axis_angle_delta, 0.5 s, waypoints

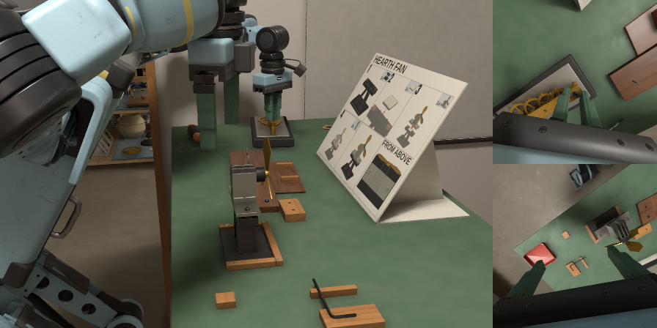R 345 -342 255, 0 0 -100, 34 94 0, 110. L 542 339 89, 0 0 -100, -80 -60 0, 19. Base. Camera 295 -996 440, 12 93 -34, 99 -13 -2

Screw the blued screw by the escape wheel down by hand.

right position: 0.0 0.0 0.0
left position: 0.0 0.0 0.0; rotation: -0.07 0.07 1.00 0.1; gripper: 0.0
base: 0.0 0.0 0.0
